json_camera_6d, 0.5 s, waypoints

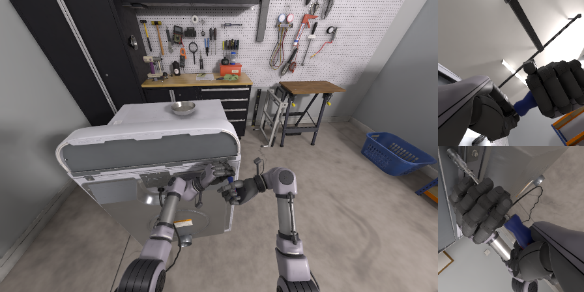R -2 157 527, -90 -8 -42, -36 67 65, 0, tips 19 65 106, 22 40 64, 5 38 64, -11 35 62, -27 36 54. L 55 117 614, 98 -9 16, -3 77 64, 0, tips 13 -45 122, 21 -49 125, 5 -47 124, -11 -48 121, -30 -57 109. Base. Head 0 40. Camera 1385, 0 -77 -64
{"right": {"position": [-0.002, 0.157, 0.527], "rotation": [-0.232, -0.740, 0.632, -0.361, 0.669, 0.650], "gripper": 0.000, "thumb": [0.019, 0.065, 0.106], "index": [0.022, 0.040, 0.064], "middle": [0.005, 0.038, 0.064], "ring": [-0.011, 0.035, 0.062], "little": [-0.027, 0.036, 0.054]}, "left": {"position": [0.055, 0.117, 0.614], "rotation": [0.181, 0.633, -0.753, -0.031, 0.769, 0.638], "gripper": 0.000, "thumb": [0.013, -0.045, 0.122], "index": [0.021, -0.049, 0.125], "middle": [0.005, -0.047, 0.124], "ring": [-0.011, -0.048, 0.121], "little": [-0.030, -0.057, 0.109]}, "base": [0.000, 0.000, 0.000], "head": [0.001, 0.698]}

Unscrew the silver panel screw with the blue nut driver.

{"right": {"position": [-0.006, 0.163, 0.533], "rotation": [-0.274, -0.739, 0.615, -0.221, 0.671, 0.708], "gripper": 0.000, "thumb": [0.022, 0.076, 0.097], "index": [0.021, 0.043, 0.060], "middle": [0.005, 0.043, 0.064], "ring": [-0.011, 0.037, 0.055], "little": [-0.027, 0.036, 0.054]}, "left": {"position": [0.047, 0.111, 0.612], "rotation": [0.182, 0.635, -0.751, -0.033, 0.767, 0.640], "gripper": 0.000, "thumb": [0.021, -0.082, 0.099], "index": [0.019, -0.028, 0.112], "middle": [0.005, -0.038, 0.118], "ring": [-0.011, -0.042, 0.119], "little": [-0.031, -0.055, 0.109]}, "base": [0.000, 0.000, 0.000], "head": [0.001, 0.699]}
